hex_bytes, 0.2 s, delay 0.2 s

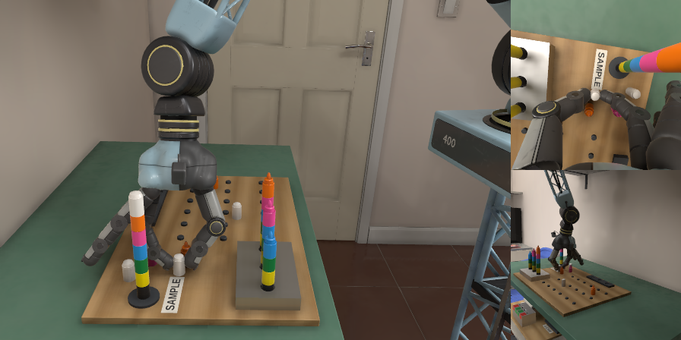R -105 379 562, 1 96 -28, -99 -3 -11, 13, tips 0 -21 175, 30 120 161, 0 16 177, -30 120 161. Camera 425, 1 39 92, 100 -3 0

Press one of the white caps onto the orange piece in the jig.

8587326237D47FD88CFFA8008008008007C68288008008008007C6828
